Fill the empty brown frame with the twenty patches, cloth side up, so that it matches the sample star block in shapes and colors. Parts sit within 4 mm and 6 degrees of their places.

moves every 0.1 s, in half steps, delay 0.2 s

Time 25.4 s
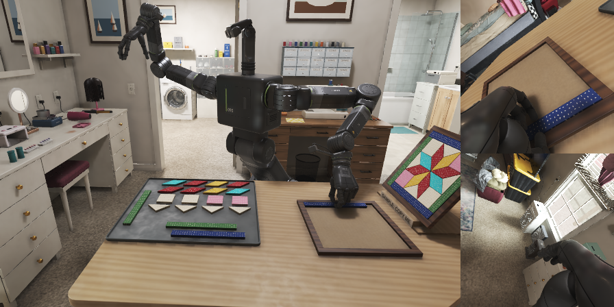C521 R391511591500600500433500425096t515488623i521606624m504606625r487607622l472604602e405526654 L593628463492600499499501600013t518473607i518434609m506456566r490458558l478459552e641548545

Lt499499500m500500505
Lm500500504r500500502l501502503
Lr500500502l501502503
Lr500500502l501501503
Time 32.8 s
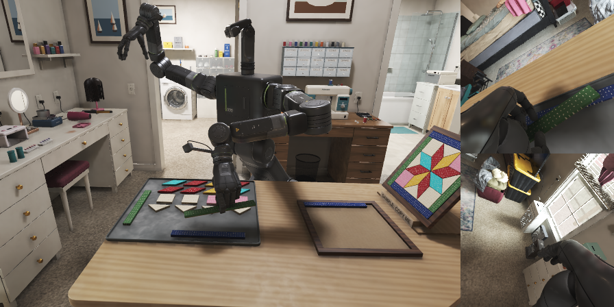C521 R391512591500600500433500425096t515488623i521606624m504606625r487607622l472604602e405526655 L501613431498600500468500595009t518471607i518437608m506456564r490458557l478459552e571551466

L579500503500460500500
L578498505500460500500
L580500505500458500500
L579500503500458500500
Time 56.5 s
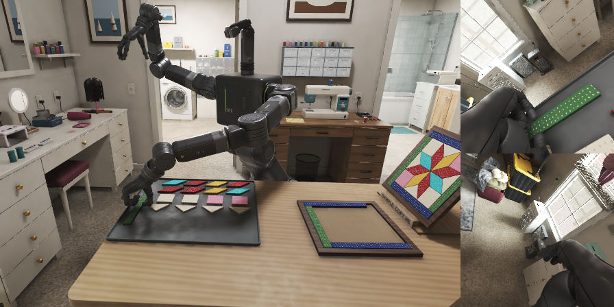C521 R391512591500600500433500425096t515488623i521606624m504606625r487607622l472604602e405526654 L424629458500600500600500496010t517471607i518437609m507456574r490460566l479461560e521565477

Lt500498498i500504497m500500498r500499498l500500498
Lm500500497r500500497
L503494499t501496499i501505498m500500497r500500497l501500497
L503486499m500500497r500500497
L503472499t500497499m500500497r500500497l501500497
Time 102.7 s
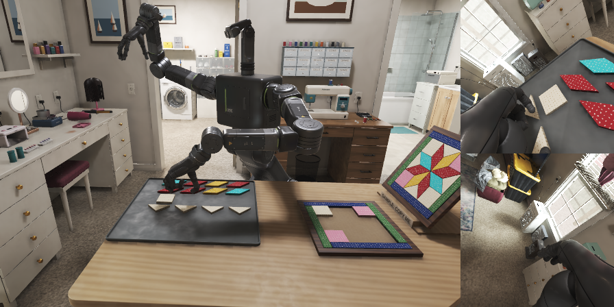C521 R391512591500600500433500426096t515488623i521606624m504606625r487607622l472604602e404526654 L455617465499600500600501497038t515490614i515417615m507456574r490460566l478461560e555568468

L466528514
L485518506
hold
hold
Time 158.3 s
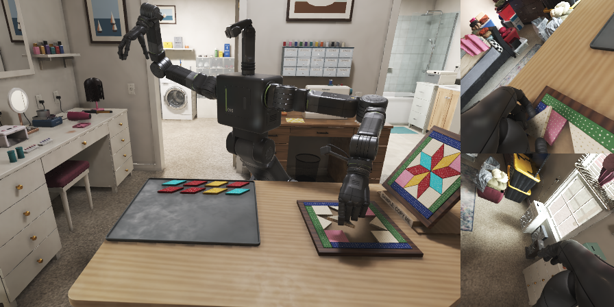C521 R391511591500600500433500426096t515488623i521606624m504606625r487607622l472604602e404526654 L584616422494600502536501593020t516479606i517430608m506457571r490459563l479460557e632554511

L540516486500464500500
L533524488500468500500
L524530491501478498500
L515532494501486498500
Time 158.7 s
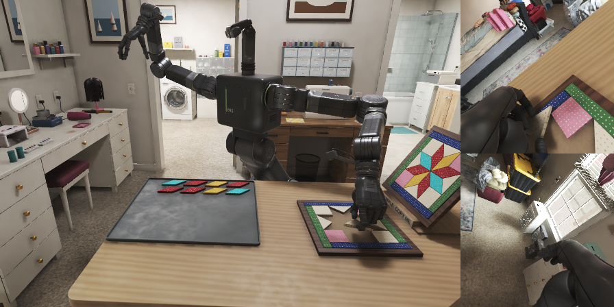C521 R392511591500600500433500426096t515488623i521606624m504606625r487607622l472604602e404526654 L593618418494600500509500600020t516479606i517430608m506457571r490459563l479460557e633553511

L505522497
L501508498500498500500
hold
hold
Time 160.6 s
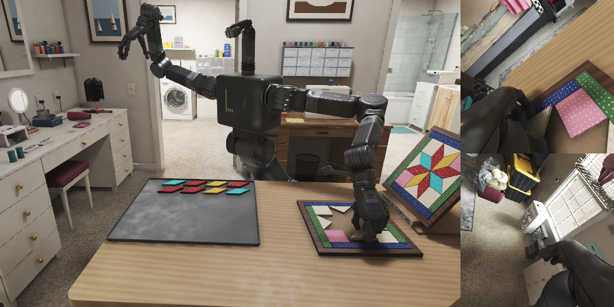C521 R391511591500600500433500426096t515488623i521606624m504606625r487607622l472604602e404526654 L596626417503600500497500600020t516479606i517430608m506457571r490459563l479460557e630552507

L499506497
L497502495
L497502495
hold
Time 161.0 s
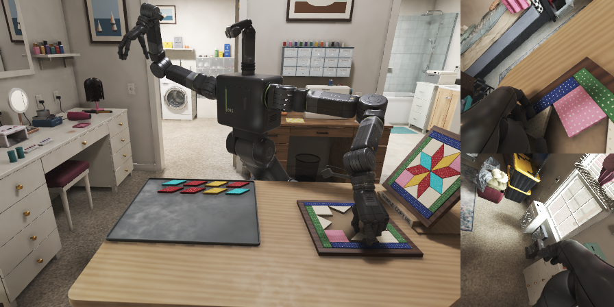C521 R391511591500600500433500425096t515488623i521606624m504606625r487607622l472604602e404526654 L596627417503600500497500600021t516479606i517430607m506457571r490459563l479460557e630552506

Lt500499500i500501500
L499500497t500501500i500499500
Li500498500
Lt500502499i500497500
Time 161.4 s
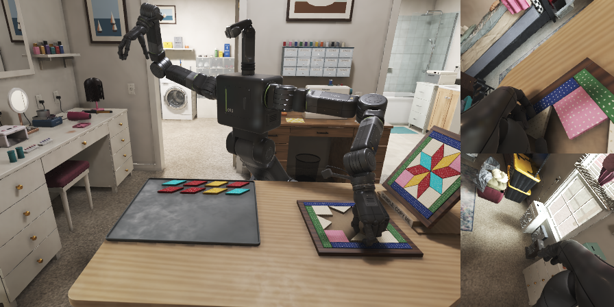C521 R391511591500600500433500425096t515488623i521606624m504606625r487607622l472604602e404526654 L596628417503600500497500600021t517479607i517430607m506457571r490459563l479460557e630552506

Lt500502500
Lt499500500
Lt500499500
Lt500499500i499499501
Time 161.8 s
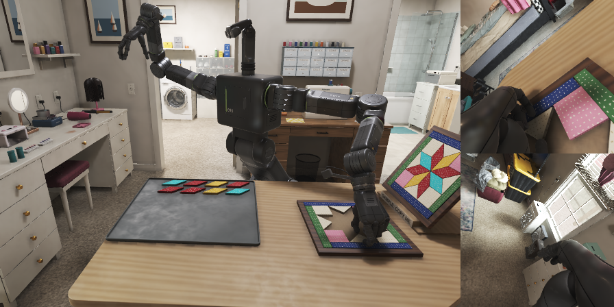C521 R391511591500600500433500426096t515488623i521606624m504606625r487607622l472604602e404526654 L596628416503600500497500600023t516480606i517428607m506457571r490459563l479460557e630552506

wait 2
L498492499
L498482499t500501500i499497501
L492468504500504500500i499497500m500500501r500500501l500500501
L486458510500508500500t500501500i500498500m500500502r500500502e511506518
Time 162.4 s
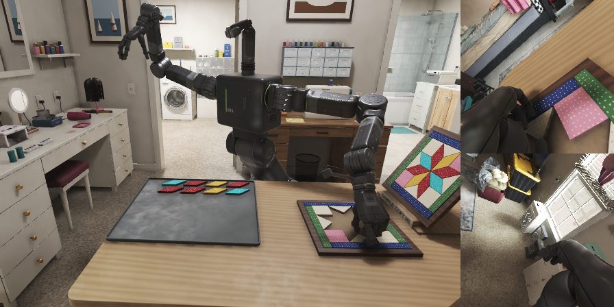C521 R391511591500600500433500426096t515488623i521606624m504606625r487607622l472604602e404526654 L596626416503600500497500600024t516481606i516427608m506457571r490459563l479460557e630552506

L476456522500516500500m500500503l500500502e513508523
L467464531500526500500r500500502
L458474539500534500500l500501501
L450484543500538500500m500500501
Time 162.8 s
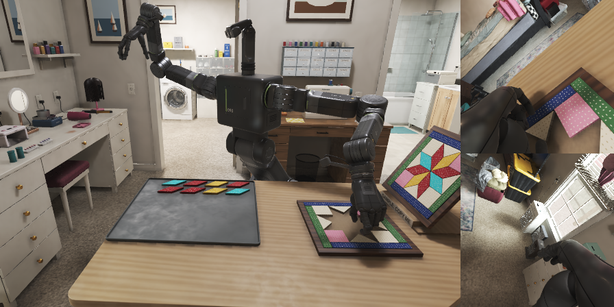C521 R392511591500600500433500425096t515488623i521606624m504606625r487607622l472604602e405526654 L591618420503600500508500600026t516481606i516425608m506457573r490459565l479460559e632553511

L449490547502538501500l500501501
L449496547502540501500
L449498547502540501500e506504515
L447500546501540503500e505506512
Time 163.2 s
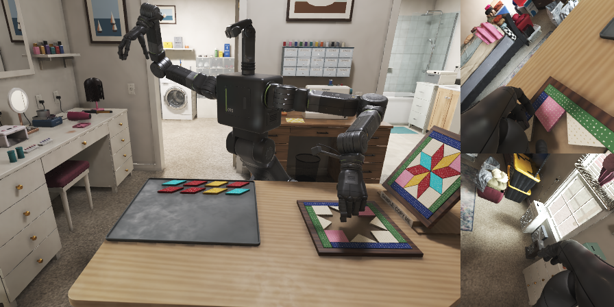C521 R391511591500600500433500426096t515488623i521606624m504606625r487607622l472604602e404526654 L582616430503600499535500594026t516481606i516425608m506457574r490459566l478461560e634552515

L447500546501540503500e502504507
L449498547499540502500e501498504
L449498547500538500500e503498505
L449500547502538501500e499498497
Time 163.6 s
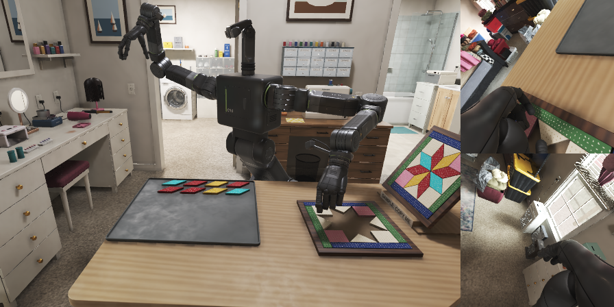C521 R392511591500600500433500425096t515488623i521606624m504606625r487607622l472604602e404526654 L571616440502600498560500580026t516481606i516425608m506457574r490459566l478461560e635553517

L447500546502540501500e496500492
L447498546502540501500e498500493
L449500547502540501500e497500491
L450498545502540501500e494502485
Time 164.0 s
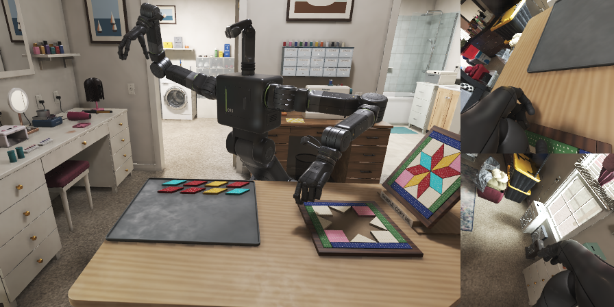C521 R391511591500600500433500425096t515488623i521606624m504606625r487607622l472604602e404526654 L559616451501600498582500557026t516481606i516425608m506457574r490459566l478461560e635553516

L449500547502540501500
L448498544502538501500
L447500546502540501500
L450500545499540502500
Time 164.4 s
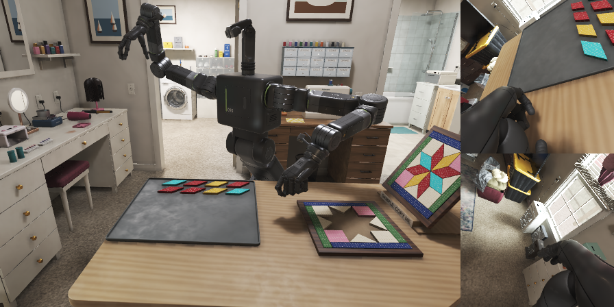C521 R391511591500600500433500425096t515488623i521606624m504606625r487607622l472604602e404526654 L550616459501600499594500535026t516481606i516425608m506457574r490459566l478461560e633553512

L450500545499538502500
L449498547502538501500
L449498547503540499500
L449498547502540501500
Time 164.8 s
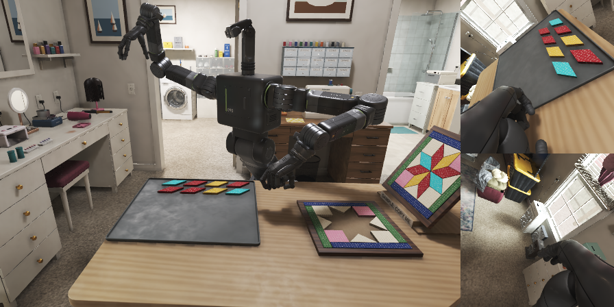C521 R391511591500600500433500426096t515488623i521606624m504606625r487607622l472604602e404526654 L540616469500600499600500507026t516481606i516425608m506457574r490459566l478461560e630552506

L450500545502538501500
L450500545500538500500
L447498546500540500500
L449498547502540501500
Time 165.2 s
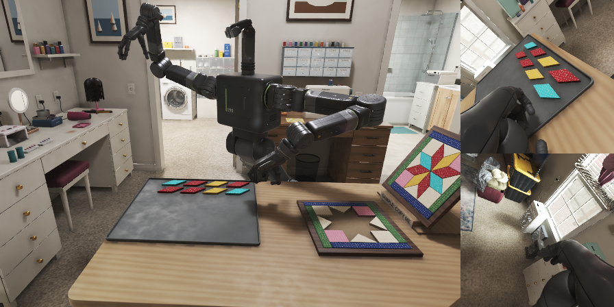C521 R391511591500600500433500426096t515488623i521606624m504606625r487607622l472604602e404526654 L528616480500600499597500476026t516481606i516425608m506457574r490459566l478461560e624551497

L449498547502540501500
L450500545502538501500
L450504545500538500500
L452508545500538500500e431494448
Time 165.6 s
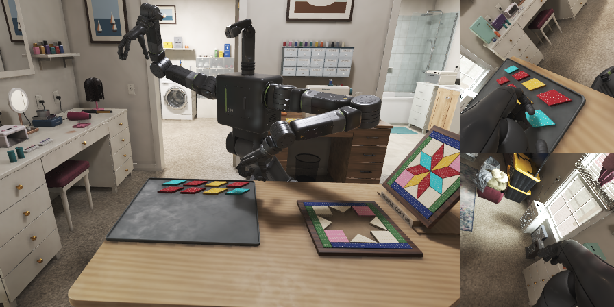C521 R391511591500600500433500426096t515488623i521606624m504606625r487607622l472604602e404526654 L519616488500600500588500452026t516481606i516425608m506457574r490459566l478461560e613551486

L455516542500536500500e429492452
L461522536502530501500
L472532527502522501500
L482532515500514500500
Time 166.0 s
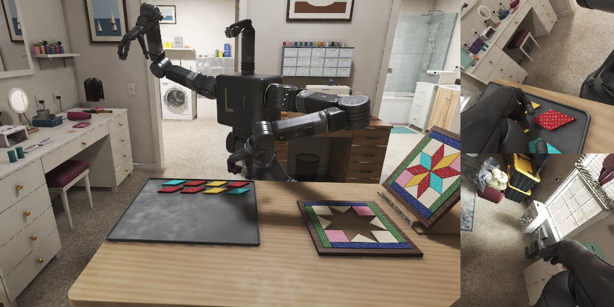C521 R391512591500600500433500426096t515488623i521606624m504606625r487607622l472604602e404526654 L510619497500600500573500432026t516481606i516425608m506457574r490459566l478461560e600550476

L494522506
hold
hold
hold
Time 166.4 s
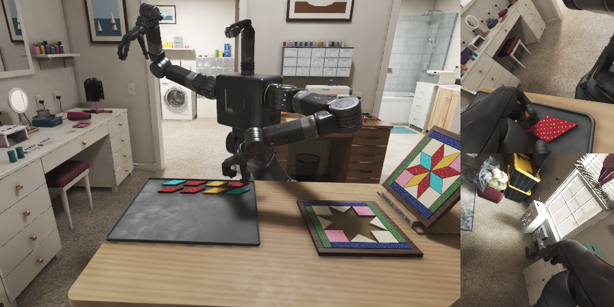C521 R391512591500600500433500426096t515488623i521606624m504606625r487607622l472604602e404526654 L508624499500600500569500427026t516481606i516425608m506457574r490459566l478461560e595551474

hold
hold
hold
L503500499
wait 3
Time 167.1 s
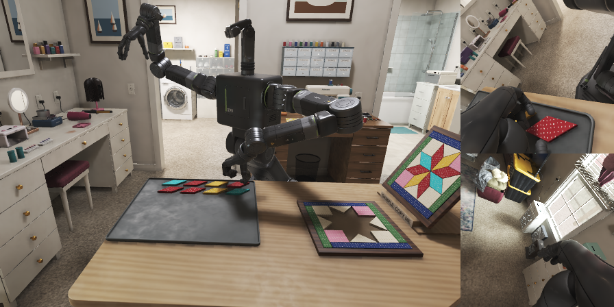C521 R391512591500600500433500425096t515488623i521606624m504606625r487607622l472604602e404526654 L508624499500600500569500427026t516481606i516425608m506457574r490459566l478461560e595551474

L504510506
L510518509500502500500
L510522508
L505518504
L502516501
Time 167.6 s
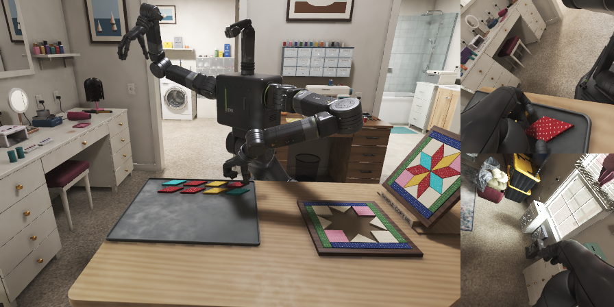C521 R391512591500600500433500425096t515488623i521606624m504606625r487607622l472604602e404526654 L509627501500600500568500427026t516481606i516425608m506457574r490459566l478461560e596552474

L500512500
hold
hold
L501500498t500497500i500503500
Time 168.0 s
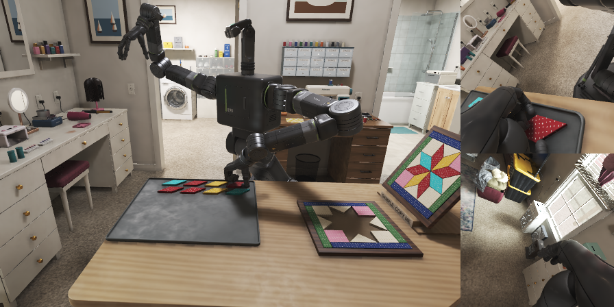C521 R391512591500600500433500426096t515488623i521606624m504606625r487607622l472604602e404526654 L509629501500600500568500427026t516481606i516425608m506457574r490459566l478461560e595553474

Lt501495500i501505500
hold
Lt500499500i500502500
Li500502499m500500499l501500499
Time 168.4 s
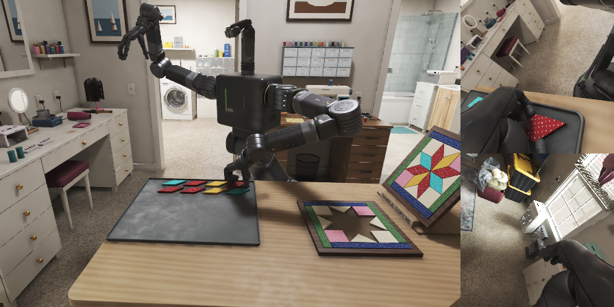C521 R391512591500600500433500426096t515488623i521606624m504606625r487607622l472604602e404526654 L509629501500600500568500427021t517478607i517428608m506457574r490459566l478461560e595553474

Lt499499499i500504498m500500497r500500497l501500497
L500498500t500498499
L500494500t500496499i500505499m500500497r500500497l501500497
L500488500m500500497r500500497l501500497
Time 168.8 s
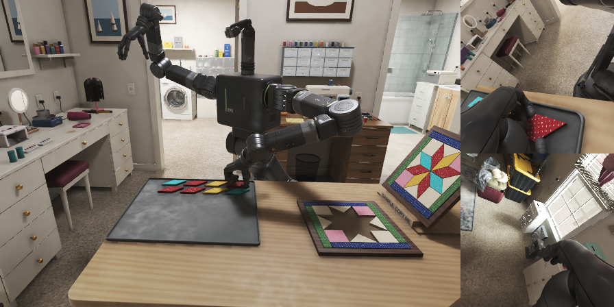C521 R391512591500600500433500426096t515488623i521606624m504606625r487607622l472604602e404526654 L509629501500600500568500427021t516479606i517429607m506457571r490460563l479461557e595553474

L501480498m500500497
L501470498m500500497r500500497l500500498
L509462492i501504499m500500497l500499498
L520460483
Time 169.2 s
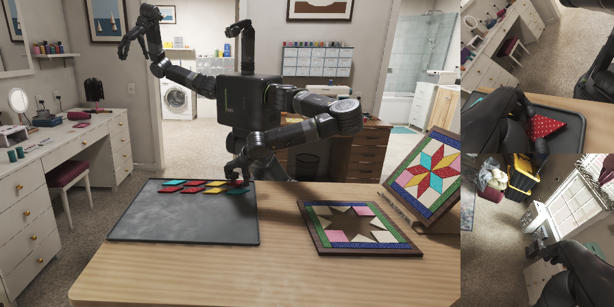C521 R391512591500600500433500426096t515488623i521606624m504606625r487607622l472604602e404526654 L510625500500600500568500427020t516478607i517429608m506457568r491460560l479461554e596552474

L536462466503500499500m500499498r499499498l500499499
L552466452
L567476436503498499500
L576486428i500504499m500500499r500499499l500499499
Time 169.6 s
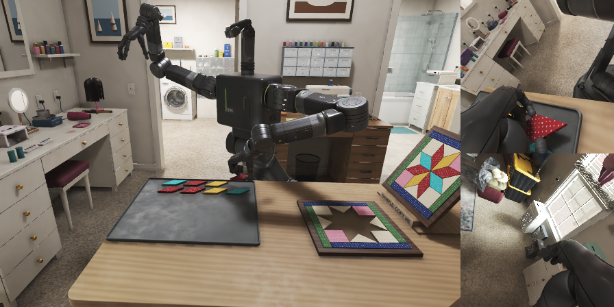C521 R391512591500600500433500425096t515488623i521606624m504606625r487607622l472604602e404526654 L516618494500600501568500427021t516478607i517429608m506456565r490459558l479460553e604550479

L579494425501500496500
L579498425501500496500
L580500423503498497500
L579500425503498497500
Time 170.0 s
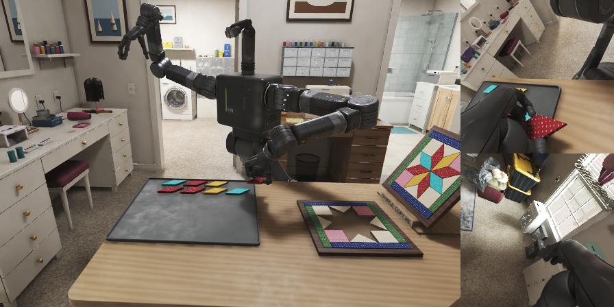C521 R391511591500600500433500426096t515488623i521606624m504606625r487607622l472604602e405526654 L532616479501600502569501427021t516478607i517429608m506456565r490458557l478459552e614551487

L579500425501500496500
L579500425501500496500
L579500425501500496500
L579500425501500496500
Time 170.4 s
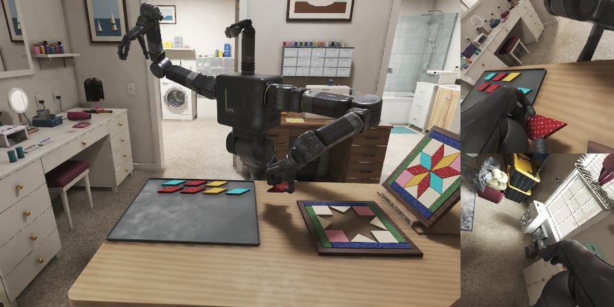C521 R391511591500600500433500426096t515488623i521606624m504606625r487607622l472604602e404526654 L551616462502600504570501428021t516478607i517429608m506456564r490458557l478459552e618551490

L577500426501500496500
L577502424502498494500
L577504424
L577510426501500496500
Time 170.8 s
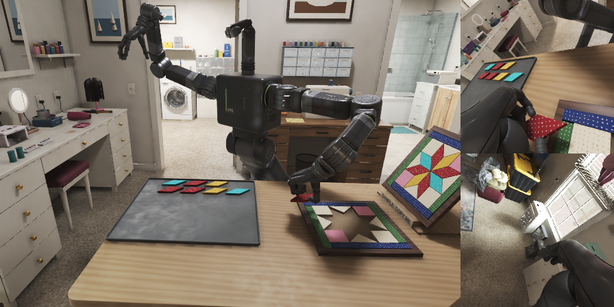C521 R391511591500600500433500425096t515488623i521606624m504606625r487607622l472604602e404526654 L566616448504600505570501429021t516478607i517429608m506456564r490458557l478459552e616551489

L570518432501500496500e459500464
L559524441e454500462
L541530457
L526534473
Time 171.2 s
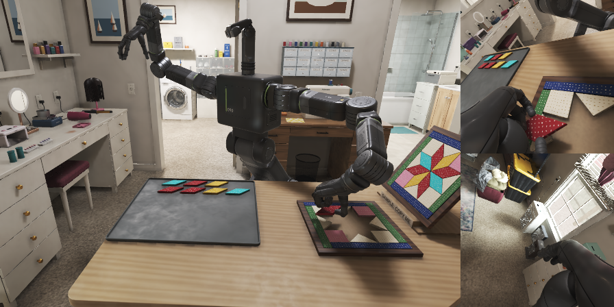C521 R391511591500600500433500426096t515488623i521606624m504606625r487607622l472604602e405526654 L582620434505600507571501429021t516478607i517429608m506456564r490458557l478459552e608551482

L510522489
L501508496
hold
hold
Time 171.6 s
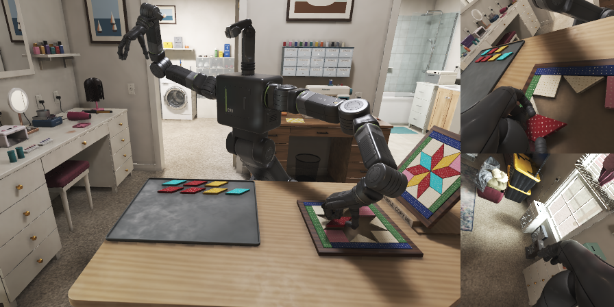C521 R391511591500600500433500425096t515488623i521606624m504606625r487607622l472604602e404526654 L584624431506600507571501429021t516478607i517429608m506456564r490458557l478459552e604553479

L497498501501500498500
hold
L499500502497500501500
L501500503491498508500
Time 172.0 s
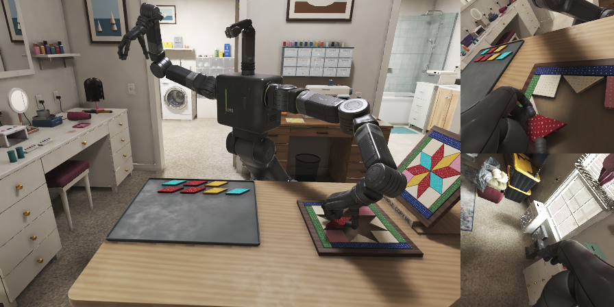C521 R391511591500600500433500425096t515488623i521606624m504606625r487607622l472604602e404526654 L584624431506600507570500429021t516478607i517429608m506456564r490458557l478459552e604553479

L501504503491498510500
L501508503
L499510502
L497508501
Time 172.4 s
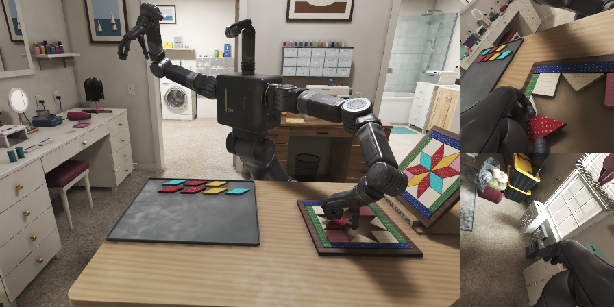C521 R391511591500600500433500425096t515488623i521606624m504606625r487607622l472604602e404526654 L585626431502600502571500430021t516478607i517429608m506456564r490458557l478459552e607553481

L496506499
L494504498
L494502498
L494500498
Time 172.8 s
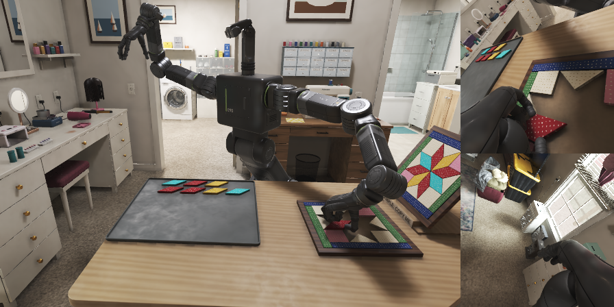C521 R391511591500600500433500426096t515488623i521606624m504606625r487607622l472604602e404526654 L584627431502600502571500430021t516478607i517429608m506456564r490458557l478459552e606553480

L494500498t500498500i500502500
Lt499500500i500500501
Lt500501500i500499500
Lt500502499i500498500
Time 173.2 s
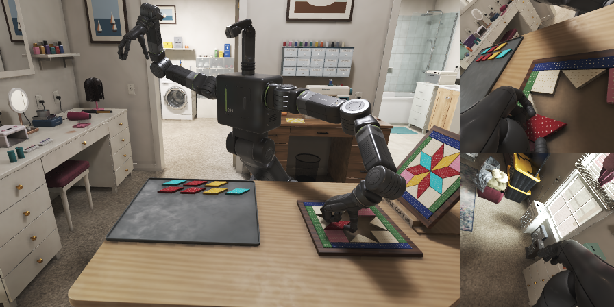C521 R391511591500600500433500425096t515488623i521606624m504606625r487607622l472604602e404526654 L584627431502600502571500430021t516479607i517429607m506456564r490458557l478459552e605553480

Li499497500
L497498501
hold
Li500498501
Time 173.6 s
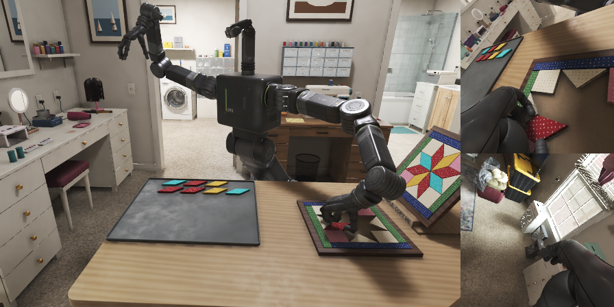C521 R391511591500600500433500426096t515488623i521606624m504606625r487607622l472604602e404526654 L583628431502600502571500430024t516481606i517427607m506456564r490458557l478459552e605553480

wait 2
L500490500
L497480501t499501501i499497501
L489466507498500499500i499498500m500500502r500500502l500500502
L478458516t500501500m500501506r500502503
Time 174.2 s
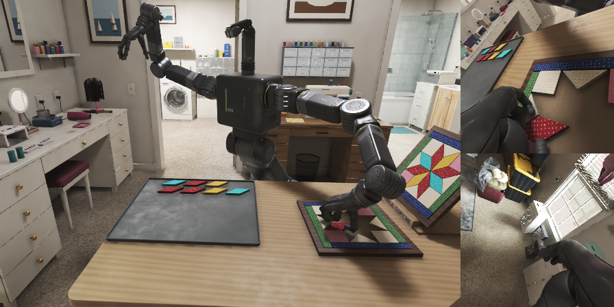C521 R391511591500600500433500426096t515488623i521606624m504606625r487607622l472604602e404526654 L583625431502600502571500430026t516481607i516425608m506456564r490458557l478459552e606553480

L459458529m500501507r500501506l500502505
L438464543m500500506
L421474554500502500500m500500504r500500504l500500503
L413482562l501500502
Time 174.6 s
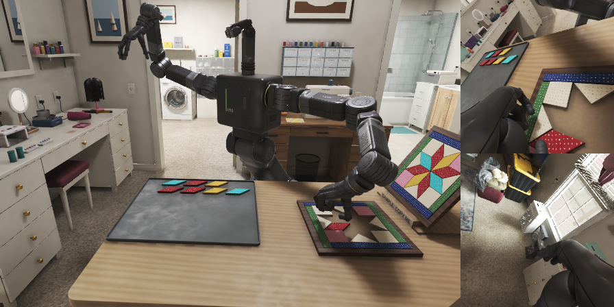C521 R391511591500600500433500426096t515488623i521606624m504606625r487607622l472604602e404526654 L573617438502600501571499429026t516482606i516424608m506457572r490460563l478461557e612551485

L407490566r500500502
L407496565501500503500l501501502
L407500565501502503500r500500501
L407500565
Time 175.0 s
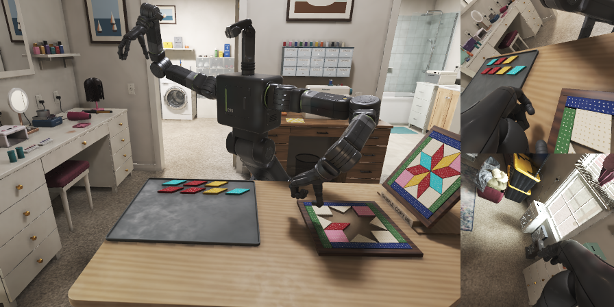C521 R391511591500600500433500426096t515488623i521606624m504606625r487607622l472604602e404526654 L557616449502600501570499429026t516482606i516424608m506457574r490460565l479461559e615551488

L407500565
L407498565499500502500
L407500565499502502500e472494476
L407500566e466492470
